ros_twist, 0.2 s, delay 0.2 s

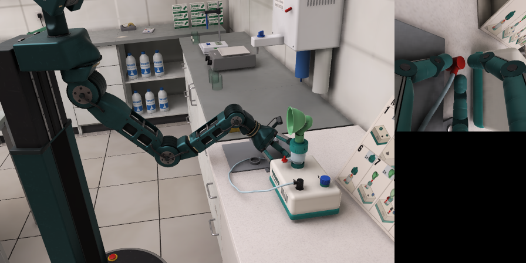R 735 7 28, 76 -45 -47, -19 -85 50, 24, tips 0 -21 152, 17 10 152, -18 11 153. Base. Camera 575 -1030 682, -13 88 -46, 99 11 -7

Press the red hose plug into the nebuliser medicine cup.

twist: {linear: {x: 0.021, y: 0.000, z: -0.001}, angular: {x: -0.03, y: 0.06, z: 0.02}}
gripper: {position: 0.029}
thumb: {thumb_x: 0.000, thumb_y: -0.005, thumb_z: -0.003}
index: {index_x: 0.000, index_y: 0.000, index_z: 0.000}
middle: {middle_x: 0.000, middle_y: 0.000, middle_z: 0.000}
cmd_vel: {linear: {x: 0.000, y: 0.000}, angular: {z: 0.00}}
